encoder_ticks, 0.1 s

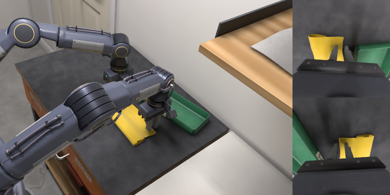R joints 4 52 9 60 -29 72 -75, 618 -232 25, 0 0 -100, -100 5 0, 20. L joints -19 70 11 40 -29 81 -62, 626 -13 23, -1 0 -100, 100 -5 -1, 20. Torso joints 403. Camera 76 -701 832, 53 50 -68, 75 -65 10
2094,2635,2154,2726,1722,2869,1190,20,1832,2841,2172,2506,1717,2966,1341,20,403

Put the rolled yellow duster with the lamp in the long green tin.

2094,2635,2154,2727,1722,2869,1190,20,1832,2841,2172,2506,1717,2966,1341,20,403
